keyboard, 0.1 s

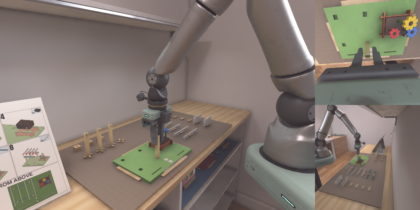R 0 306 624, 0 100 0, 63 0 78, 26. Base. Camera 1202, 0 27 96, 100 0 0

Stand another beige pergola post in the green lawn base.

> r4
